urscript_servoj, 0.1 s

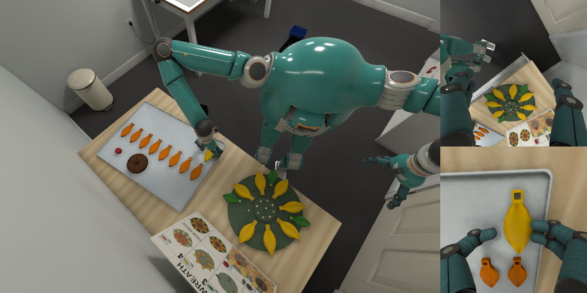R joints 73 109 -92 137 -107 52 158, 270 -390 792, 0 0 -100, 30 96 0, 50, tips 0 -34 131, 12 33 132, -12 33 132. L joints 120 86 -75 128 -64 93 90, 359 223 1059, 0 1 -100, 93 36 0, 126, tips 0 75 145, 12 -74 147, -12 -74 147. Torso joints 438. Base. Camera 640 -198 1711, -40 -14 -90, -24 97 -5
servoj([1.2658, 1.9093, -1.5983, 2.3993, -1.8653, 0.9075, 2.7627]) # right
rq_move(153) # right
set_thumb([0.000, -0.034, 0.131]) # right
set_index([0.012, 0.033, 0.132]) # right
set_middle([-0.012, 0.033, 0.132]) # right
servoj([2.0916, 1.5040, -1.3048, 2.2279, -1.1094, 1.6263, 1.5769]) # left
rq_move(0) # left
set_thumb([0.000, 0.075, 0.145]) # left
set_index([0.012, -0.074, 0.147]) # left
set_middle([-0.012, -0.074, 0.147]) # left
set_torso([0.438])
set_base([0.000, 0.000, 0.0000])

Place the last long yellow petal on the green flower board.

servoj([1.2561, 1.9311, -1.6023, 2.3872, -1.8517, 0.8897, 2.7242]) # right
rq_move(154) # right
set_thumb([0.000, -0.035, 0.131]) # right
set_index([0.012, 0.034, 0.132]) # right
